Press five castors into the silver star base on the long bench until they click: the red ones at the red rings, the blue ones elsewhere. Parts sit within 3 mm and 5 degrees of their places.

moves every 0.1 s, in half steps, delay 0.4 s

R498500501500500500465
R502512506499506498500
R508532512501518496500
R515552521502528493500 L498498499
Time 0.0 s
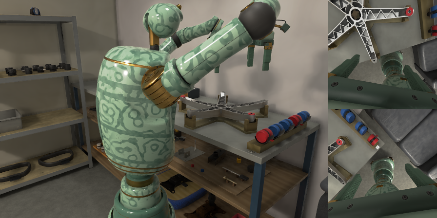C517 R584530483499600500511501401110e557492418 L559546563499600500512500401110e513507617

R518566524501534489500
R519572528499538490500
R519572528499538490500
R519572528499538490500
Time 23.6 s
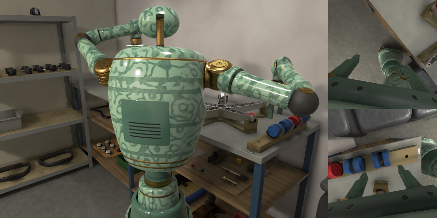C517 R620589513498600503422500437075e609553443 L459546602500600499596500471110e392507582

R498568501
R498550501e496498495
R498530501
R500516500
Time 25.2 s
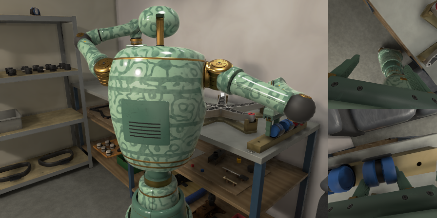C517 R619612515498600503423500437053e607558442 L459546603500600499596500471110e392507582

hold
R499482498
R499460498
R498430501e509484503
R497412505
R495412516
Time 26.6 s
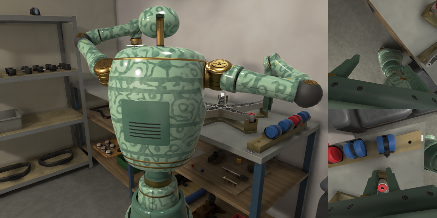C517 R616586528498600503423500436006e618549455 L459546603499600499596500471110e392507582

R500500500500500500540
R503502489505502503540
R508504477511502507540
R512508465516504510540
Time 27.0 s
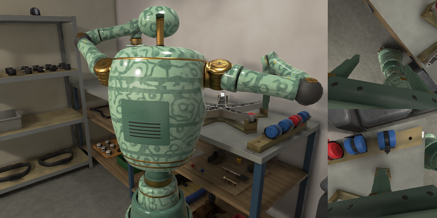C517 R615585529498600503423500437000e620548458 L459546602500600499596500471110e392507582

R514510456519504513528
R516512451520504517500
R518512449520504519500e436546440
R516512449522506516500
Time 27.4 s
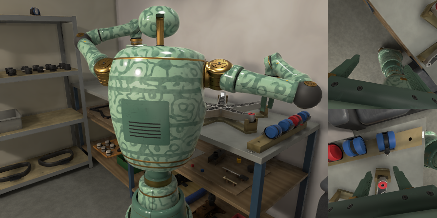C517 R616586526495600508422501437068e618550454 L459546603500600499596500471110e392507582

R515514454519506515500
R510518465514504512500
R504520480509502510500
R502514491
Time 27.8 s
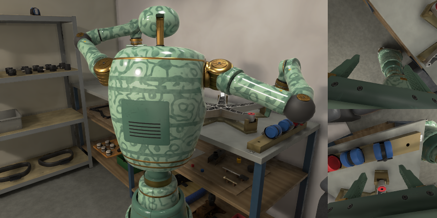C517 R620589516483596523420501440081e606558442 L459546603500600499596500471110e392507582

hold
R500500500500500500500
hold
R498502501
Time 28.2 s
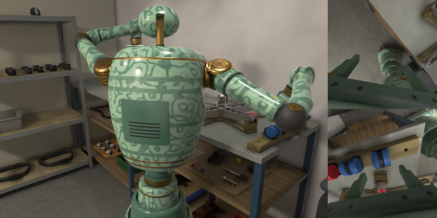C517 R621592510476591533418500442081e596564435 L459546603500600499596500471110e392507582

R495512506
R493526511501500498500
R489544518e492528509
R485556519e491532511
R485554519e490530509
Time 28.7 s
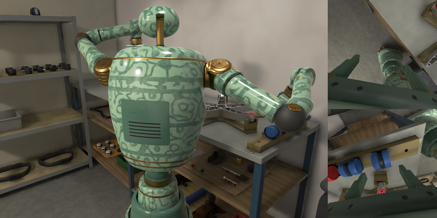C517 R621593511476591533418500442081e596564435 L459546603500600499596500471110e392507582

R488546516500498500500e495514504
R491534511
R494522508e501496498
R497512505e503490495
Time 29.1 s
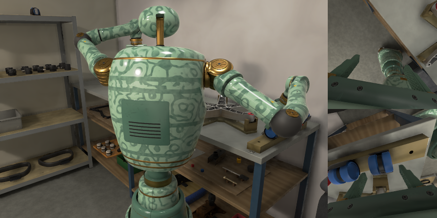C517 R619603514477591533418501442081e594569436 L459546603500600499596500471110e392507582

R498506501e503488495
Re501492496
hold
hold
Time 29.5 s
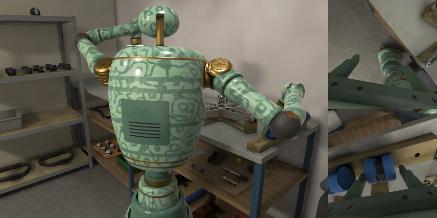C517 R617609517477591533419501442081e594571437 L459546603500600499596500471110e392507582

R500498500500500500460
R500500500500500500460
R500500500500500500460
R500500500500500500490
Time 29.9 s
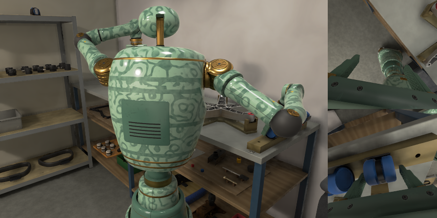C517 R617610517477591533419501442081e594569436 L459546603500600499596500471110e392507582

R500500500500500500490
R500500500500500500490
hold
hold
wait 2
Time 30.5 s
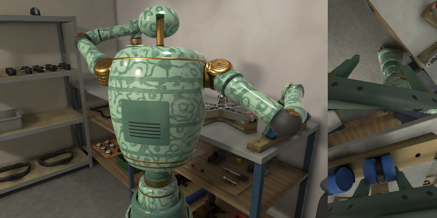C517 R617610517477591533419501442052e595569436 L459546603500600499596500471110e392507582

R498480501
R498456501
R499424502e517478501
R498406507e528472510
R494412527497500497500e545470526
R488432552492500494500e564468545
R482450579487500491500e582466571
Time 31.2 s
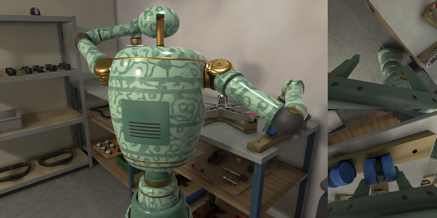C517 R617604517477591533419501442052e596567436 L459546603500600499596500471110e392507582

R472462594486500490500e589454592
R462472601486500488500e586446610
R451478599486500488500e575440615
R441484595486500488500
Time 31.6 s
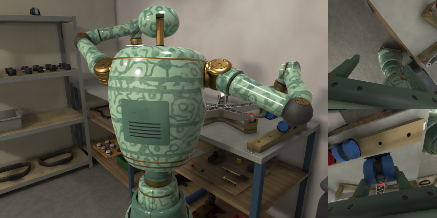C517 R615588524480593529419501442052e605561441 L459546602500600499596500471110e392507582

R431492590486500490500
R423496584486500490500
R416496576486500490500
R407496564486500490500
